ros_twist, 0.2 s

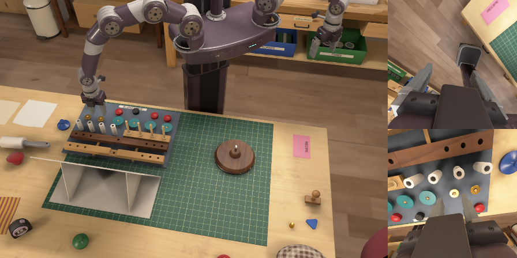R -3 -620 83, 0 1 -100, -57 -82 -1, 44. L 284 343 314, 0 0 -100, 0 -100 0, 94. Base. Camera 1168 -665 1311, -57 25 -78, 42 91 -1

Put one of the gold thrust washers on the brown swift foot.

right_twist: {linear: {x: -0.014, y: -0.003, z: -0.076}, angular: {x: 0.00, y: 0.00, z: 0.00}}
right_gripper: {position: 0.044}
left_twist: {linear: {x: 0.002, y: -0.001, z: 0.000}, angular: {x: 0.00, y: 0.00, z: 0.00}}
left_gripper: {position: 0.094}
cmd_vel: {linear: {x: 0.000, y: 0.000}, angular: {z: 0.00}}
